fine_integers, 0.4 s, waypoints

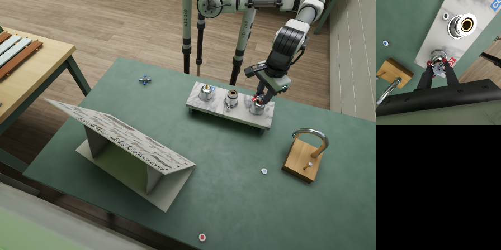R 583 301 150, 1 -1 -100, -71 -70 0, 29. Base. Camera 1125 220 719, -51 -19 -84, -34 94 0
58256,30091,15022,28956,-12128,188,2930,0,0,0

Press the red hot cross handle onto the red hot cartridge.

58260,30087,14052,28955,-12123,179,0,4,7,0
